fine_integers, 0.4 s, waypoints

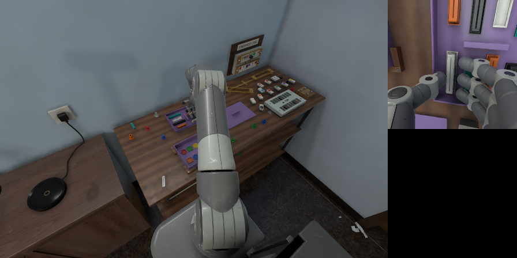R 653 -341 41, -14 1 -99, 99 -6 -14, 17, tips 0 -22 176, 30 18 178, 0 18 178, -30 18 178. Base. Camera 4 114 843, 54 -36 -76, -55 -83 0
65277,-34127,4132,-22078,-20832,1458,1703,0,-2213,17565,3034,1823,17797,0,1820,17813,-3034,1831,17809,0,0,0

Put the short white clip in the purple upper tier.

65279,-34095,5206,-21989,-20925,1465,1752,0,-2058,17570,3034,1928,17799,0,1925,17814,-3034,1936,17809,1,0,-3
